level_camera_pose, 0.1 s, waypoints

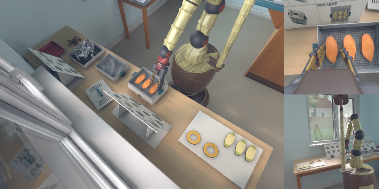R -15 943 611, -29 91 -30, -73 0 68, 54. Base. Camera 1780, -10 86 50, 99 11 0
R496736403471591470427500568054 B500500500

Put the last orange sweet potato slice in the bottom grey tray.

R496733403471591470427500569054 B500499500
